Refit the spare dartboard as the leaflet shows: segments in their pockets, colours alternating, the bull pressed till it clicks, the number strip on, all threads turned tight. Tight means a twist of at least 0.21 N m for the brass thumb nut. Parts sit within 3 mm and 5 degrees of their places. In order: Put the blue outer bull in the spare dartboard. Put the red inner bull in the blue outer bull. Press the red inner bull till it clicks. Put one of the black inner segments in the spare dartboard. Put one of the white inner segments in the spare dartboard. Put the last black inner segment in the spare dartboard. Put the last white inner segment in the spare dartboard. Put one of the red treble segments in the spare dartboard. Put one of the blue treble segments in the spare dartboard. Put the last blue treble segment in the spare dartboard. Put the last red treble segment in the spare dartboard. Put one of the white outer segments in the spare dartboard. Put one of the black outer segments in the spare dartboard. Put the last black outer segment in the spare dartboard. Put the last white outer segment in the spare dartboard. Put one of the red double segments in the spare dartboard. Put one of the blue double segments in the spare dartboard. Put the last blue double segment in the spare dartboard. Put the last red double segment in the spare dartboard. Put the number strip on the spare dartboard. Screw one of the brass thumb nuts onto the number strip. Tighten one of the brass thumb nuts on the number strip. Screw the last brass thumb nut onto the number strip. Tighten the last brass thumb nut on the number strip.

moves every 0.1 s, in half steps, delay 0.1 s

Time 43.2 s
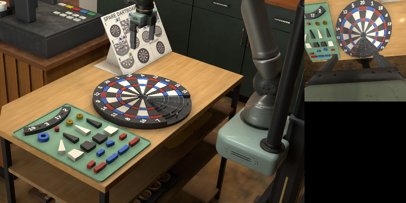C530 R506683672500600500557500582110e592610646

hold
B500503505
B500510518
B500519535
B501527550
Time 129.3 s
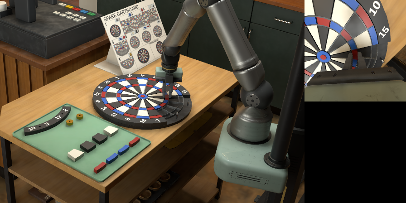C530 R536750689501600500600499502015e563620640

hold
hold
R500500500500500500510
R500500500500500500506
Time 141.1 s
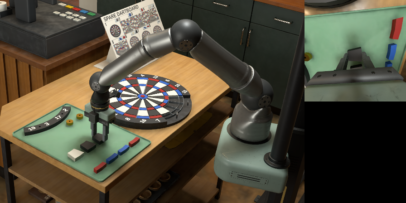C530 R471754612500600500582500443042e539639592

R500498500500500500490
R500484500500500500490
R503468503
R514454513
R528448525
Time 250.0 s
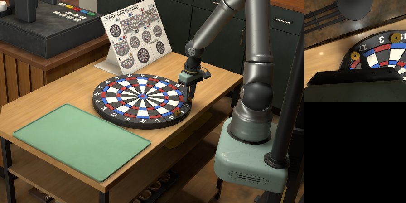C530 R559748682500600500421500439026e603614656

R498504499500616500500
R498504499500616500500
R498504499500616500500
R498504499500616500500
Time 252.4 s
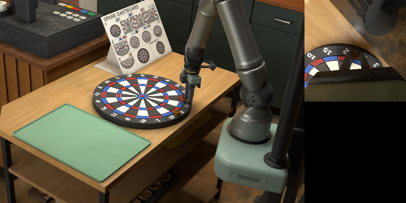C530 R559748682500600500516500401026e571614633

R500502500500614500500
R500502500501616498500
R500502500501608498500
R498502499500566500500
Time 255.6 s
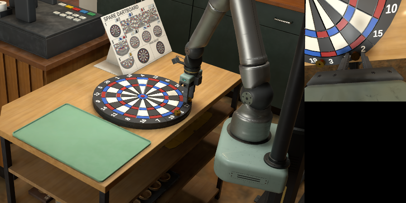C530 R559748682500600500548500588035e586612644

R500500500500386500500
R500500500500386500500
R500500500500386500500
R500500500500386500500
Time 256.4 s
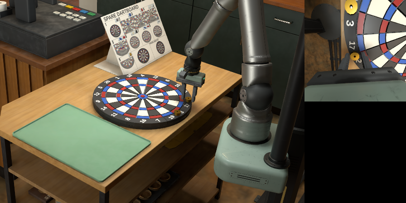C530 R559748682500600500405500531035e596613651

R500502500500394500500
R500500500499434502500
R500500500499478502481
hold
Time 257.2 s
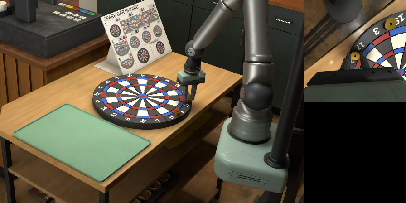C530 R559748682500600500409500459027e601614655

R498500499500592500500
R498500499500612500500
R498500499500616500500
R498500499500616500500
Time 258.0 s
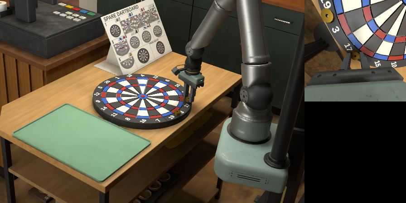C530 R559748682500600500448500586027e592612648

R497500501500618500500
R497500501500616500500
R497500501500616500500
R497500501500616500500
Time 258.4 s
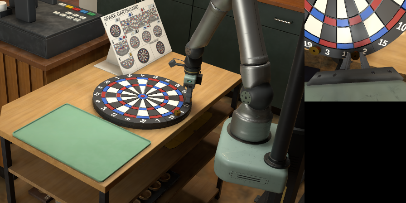C530 R559748682500600500533500594027e587612645

R497500501500616500500
R497500501502616501500
R497500501502618501500
R497500501500616500500
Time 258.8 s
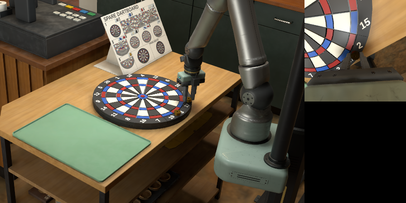C530 R559748682500600500589500545027e582612641

R497500501500616500500
R497500501500616500500
R497500501500616500500
R499500502500616500500
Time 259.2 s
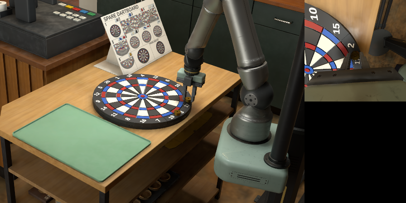C530 R559748682500600500587500450027e577613638

R499500502500616500500
R499500502500616500500
R499500502500614500500
R499500502500614500500
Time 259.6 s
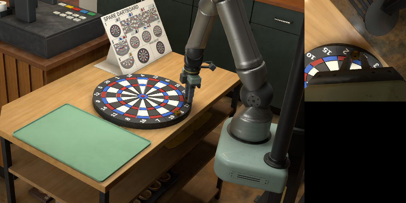C530 R559748682500600500517500401027e571614634

R500500500500614500500
R498500499500614500500
R498500499498606499500e468514478
R498498499498566499500
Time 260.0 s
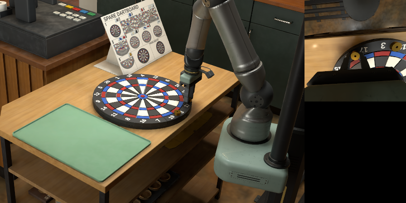C530 R559748682499600500435500424027e563617628

R498498499500524500500
hold
hold
R498498499500498500510
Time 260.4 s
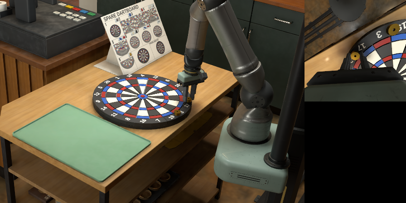C530 R559748682500600500415500447027e561618627

R498498499500498500508
hold
hold
R502502501500490500500
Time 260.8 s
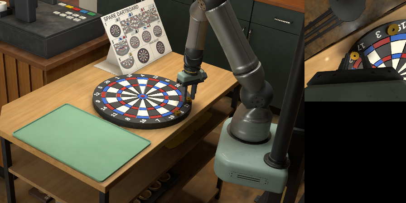C530 R559748682500600500415500447035e561618626

R500502500500450500500
R500500500500408500500
R502500501500390500500
R500500500500386500500
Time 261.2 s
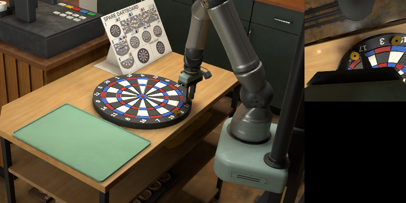C530 R559748682500600500440500420035e564617629

R500500500500384500500
R500498500500384500500
R500498500500386500500
R500500500500386500500
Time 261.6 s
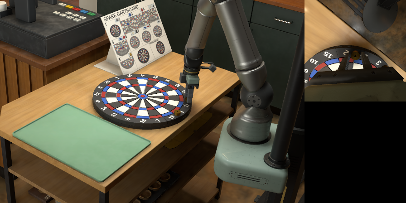C530 R559748682500600500524500403035e571614634

R500500500500386500500
R500500500500386500500
R500500500500386500500
R500500500498386499500
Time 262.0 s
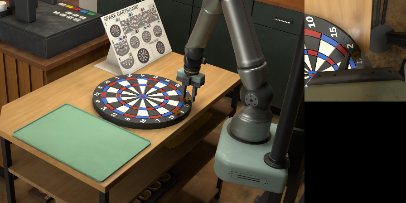C530 R559748682500600500590500456035e577613638

R500500500498384499500
R500500500500384500500
R500500500499386502500
R500500500500386500500
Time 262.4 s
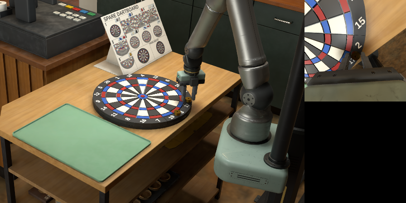C530 R559748682500600500591500541035e582612641

R500500500500386500500
R500500500500386500500
R500500500500386500500
R500500500500386500500
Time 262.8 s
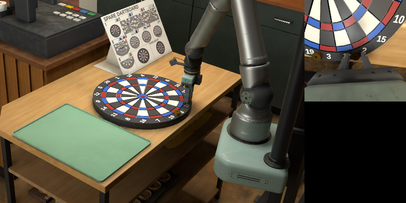C530 R559748682500600500527500596035e587612645

R500500500500384500500
R500500500500386500500
R500500500500386500500
R500500500500384500500
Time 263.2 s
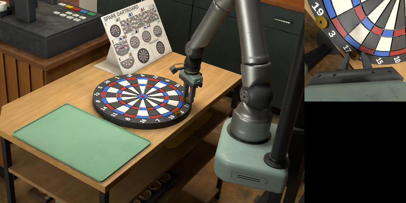C530 R559748682500600500444500583035e592612648

R500500500500386500500
R500500500500386500500
R500500500500386500500
R500500500500384500500
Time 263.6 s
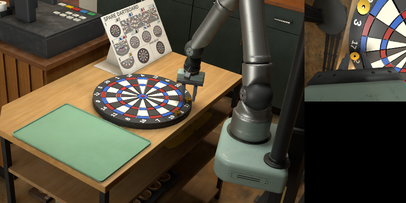C530 R559748682500600500400500509035e597613652

R500500500500386500500
R500500500499394502500e540512530
R500500500499434502500
R502500501500478500482
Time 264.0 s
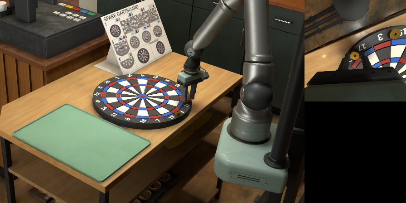C530 R559748682500600500428500431035e603615657

hold
hold
hold
R500502500500508500500
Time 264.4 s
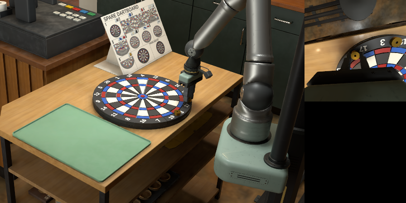C530 R559748682500600500435500424025e605615658

R500502500500548500500
R500502500500594500500
R500502500500614500500
R498502499500616500500
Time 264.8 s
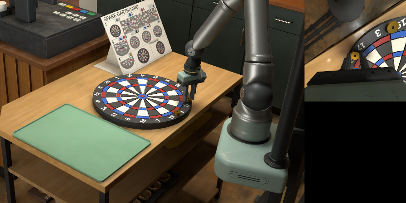C530 R559748682500600500408500461025e602614656

R498502499500616500500
R498502499500616500500
R498500499500616500500
R498500499500616500500
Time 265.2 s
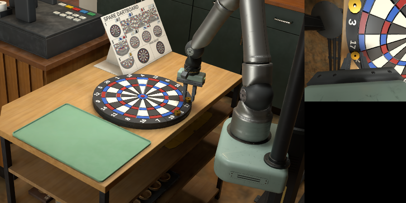C530 R559748682500600500411500546025e596613652

R496500498500618500500
R496500498500618500500
R496500500500618500500
R496500500500616500500
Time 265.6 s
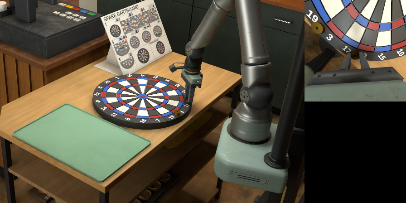C530 R559748682500600500479500598025e591612648

R496500500500616500500
R496500500500618500500
R495500502502616501500
R495500502502616501500
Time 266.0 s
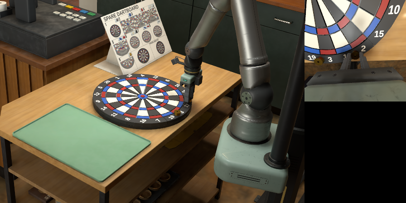C530 R559748682501600500561500579025e586612644

R497500503502618501500
R497500503502616501500
R497500503502616501500
R497500503502616501500
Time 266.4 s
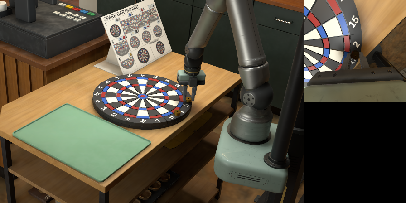C530 R559748682500600499600500503025e581612641

R498500504502618501500
R498500504500618500500
R499500502500616500500
R499500502501616498500
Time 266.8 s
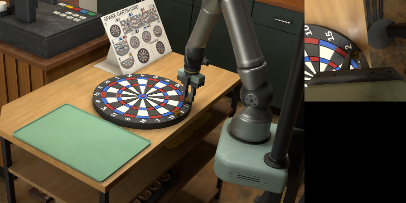C530 R559748682500600499566500425025e576613637

R499500502501618498500
R499500502501616498500e475506483
R500500500501614498500
R500500500500614500500
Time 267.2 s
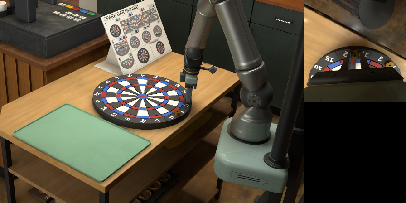C530 R559748682500600499484499401025e570615633

R500500500500614500500
R500500500501606498500
R500500500501568498500
hold
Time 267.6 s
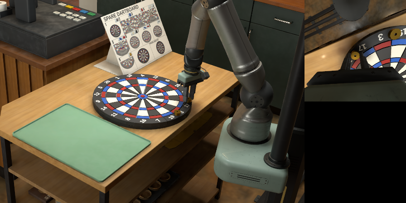C530 R559748682500600500418500443025e563617628

hold
hold
R498500499500500500510
hold
hold
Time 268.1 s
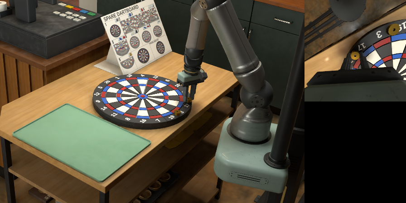C530 R559748682500600500415500447027e562618628

hold
R502500501500472500500
R502500501500424500500
R500500500500392500500
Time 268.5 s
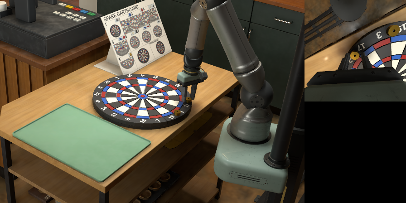C530 R559748682500600500420500440035e563617628

R500500500500384500500
R500500500500384500500
R500498500499382502500
R500498500499382502500
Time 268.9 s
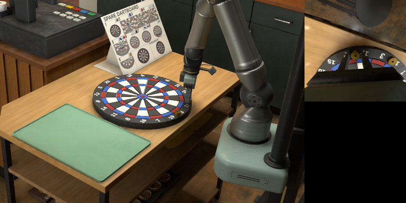C530 R559748682500600500493500400035e570615633

R500500500500382500500
R500500500500384500500
R500500500500384500500
R500500500500384500500
